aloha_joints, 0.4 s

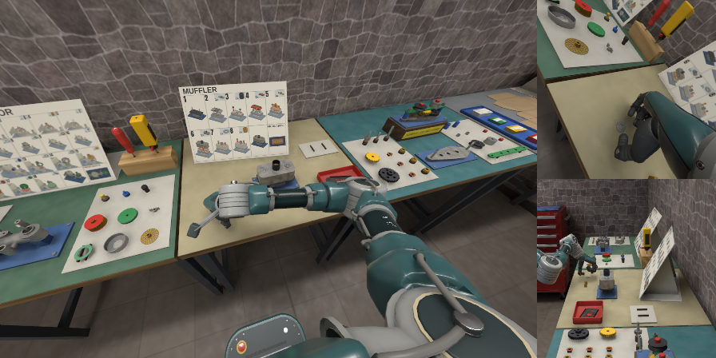R joints 57 31 -77 120 33 -77 55, 455 51 15, 0 0 -100, 87 49 0, 22, tips 17 21 107, 17 72 108, 7 43 74, -10 40 66, -22 39 59. Torso joints 689. Base. Head -16 49. Camera 129 -24 548, 63 -18 -75, -28 -96 0
[0.998, 0.547, -1.351, 2.096, 0.575, -1.341, 0.963, 0.23, 0.017, 0.021, 0.107, 0.017, 0.072, 0.108, 0.007, 0.043, 0.074, -0.010, 0.040, 0.066, -0.022, 0.039, 0.059, 0.689, 0.000, 0.000, 0.000, -0.280, 0.849]

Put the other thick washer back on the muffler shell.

[0.975, 0.552, -1.357, 2.088, 0.546, -1.319, 0.972, 0.21, 0.017, 0.023, 0.106, 0.017, 0.070, 0.107, 0.007, 0.044, 0.073, -0.010, 0.040, 0.066, -0.021, 0.039, 0.060, 0.689, 0.000, 0.000, 0.000, -0.279, 0.848]
